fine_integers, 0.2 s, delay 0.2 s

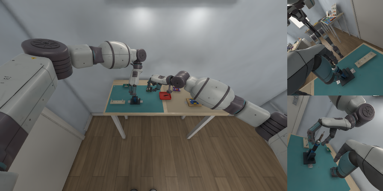R 743 -67 909, 22 26 -94, 60 72 35, 11, tips 21 36 153, 23 80 155, 9 54 93. L 705 70 915, -1 1 -100, 99 -12 -1, 35, tips 22 -31 153, 33 -87 154, 9 -87 154. Base. Head 0 49. Camera 193 -1 1443, 66 0 -75, 0 -100 0
74317,-6676,90928,10127,28017,4983,1113,2105,3584,15339,2331,8045,15505,890,5429,9258,70501,7044,91549,-23368,-20805,-40,3529,2210,-3116,15287,3329,-8717,15386,860,-8653,15432,0,0,0,-11,8495

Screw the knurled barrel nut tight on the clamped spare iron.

74329,-6615,91009,10121,28010,4976,1130,2104,3594,15339,2250,8022,15509,888,5435,9208,70428,7108,91618,-11942,-28930,25,3379,2236,-3100,15286,3355,-8451,15414,859,-8529,15435,10,4,1,-20,8495
